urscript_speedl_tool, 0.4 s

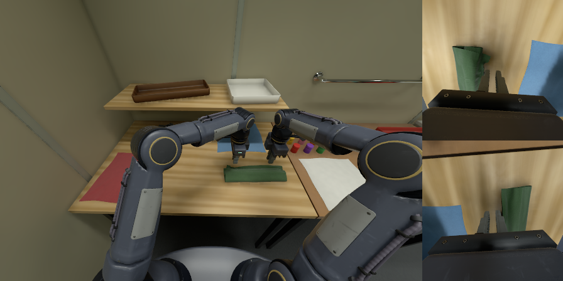R 273 504 426, 0 100 0, 0 0 -100, 13. L 111 505 425, 0 100 0, 0 0 100, 13. Base. Head 0 42. Camera 549, 0 67 74, 100 0 0

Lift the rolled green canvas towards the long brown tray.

speedl(in_tool([-0.004, 0.010, -0.021, 0.00, 0.00, 0.00]), a=5) # right
rq_move(225) # right
speedl(in_tool([-0.005, -0.008, -0.022, 0.00, 0.00, 0.00]), a=5) # left
rq_move(225) # left
set_base([0.000, 0.000, 0.000])
set_head([0.00, 0.00])
